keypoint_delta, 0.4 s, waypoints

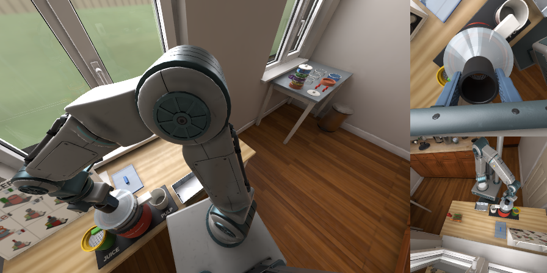R -329 487 135, 0 100 1, 100 0 -3, 49. Base. Camera 774, 0 75 66, 100 0 0

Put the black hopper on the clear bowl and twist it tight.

R502498499509500501489501500 B500500500
